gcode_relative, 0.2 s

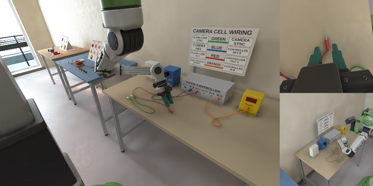R 602 -13 65, 0 -45 -89, -100 0 0, 28. Base. Camera -10 -462 595, 55 66 -51, 73 -68 -8

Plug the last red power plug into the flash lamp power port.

G91 G1 X-0.4 Y-5.3 Z-13.4 A0.0 B0.0 C-0.6 S28.0
